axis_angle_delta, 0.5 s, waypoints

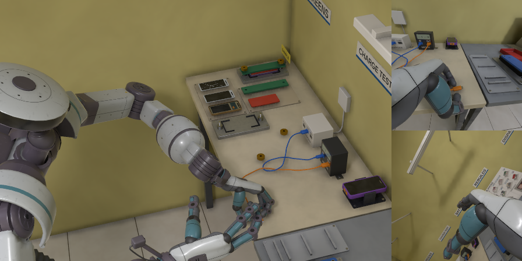R 634 -288 503, 30 95 8, 95 -31 6, 119, tips 21 -14 152, 30 130 154, 6 130 155. L 727 137 -1, 23 -51 -83, -91 -41 -1, 12, tips 25 -35 133, 26 -82 135, 9 -54 93. Base. Camera 668 -1231 1483, -7 78 -63, 100 3 -7

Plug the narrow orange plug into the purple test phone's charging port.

right position: 0.2 0.0 -0.1; rotation: -0.12 0.99 -0.03 0.1
left position: 0.1 -0.1 -0.3; rotation: 0.93 -0.10 0.35 0.3; gripper: 0.5; thumb: -0.1 -0.4 0.0; index: 0.0 0.7 0.0; middle: 0.0 0.0 -0.1
base: 0.0 0.0 0.0
